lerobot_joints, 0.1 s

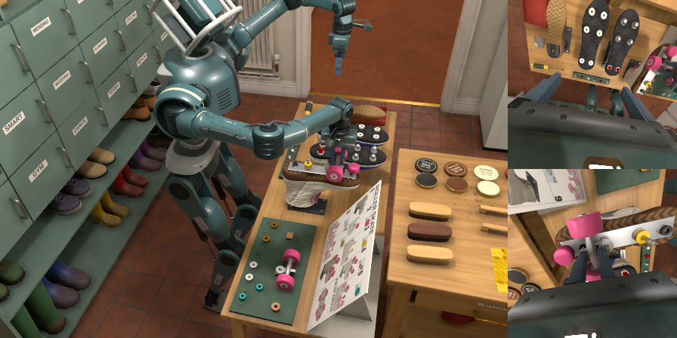R joints 94 20 -100 81 -85 82 151, 513 -69 233, 0 0 -100, -100 1 0, 21. L joints 123 43 -104 90 114 -99 47, 473 223 434, 0 0 -100, 0 -100 0, 110. Torso joints 459. Base. Camera 624 -1265 1257, -24 71 -66, 96 27 -7
{"right_j1.pos": 93.7, "right_j2.pos": 20.0, "right_j3.pos": -99.8, "right_j4.pos": 80.8, "right_j5.pos": -85.1, "right_j6.pos": 82.2, "right_j7.pos": 150.9, "right_grip.pos": 19, "left_j1.pos": 122.5, "left_j2.pos": 42.6, "left_j3.pos": -103.9, "left_j4.pos": 90.3, "left_j5.pos": 113.6, "left_j6.pos": -98.5, "left_j7.pos": 46.6, "left_grip.pos": 100, "t1.pos": 459.4, "forward.pos": 0.0, "left.pos": 0.0, "turn_left.pos": 0.0}

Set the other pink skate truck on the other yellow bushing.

{"right_j1.pos": 96.1, "right_j2.pos": 22.4, "right_j3.pos": -98.6, "right_j4.pos": 83.0, "right_j5.pos": -83.5, "right_j6.pos": 84.5, "right_j7.pos": 150.6, "right_grip.pos": 19, "left_j1.pos": 122.6, "left_j2.pos": 42.5, "left_j3.pos": -103.9, "left_j4.pos": 90.3, "left_j5.pos": 113.7, "left_j6.pos": -98.5, "left_j7.pos": 46.6, "left_grip.pos": 100, "t1.pos": 459.4, "forward.pos": 0.0, "left.pos": 0.0, "turn_left.pos": 0.0}
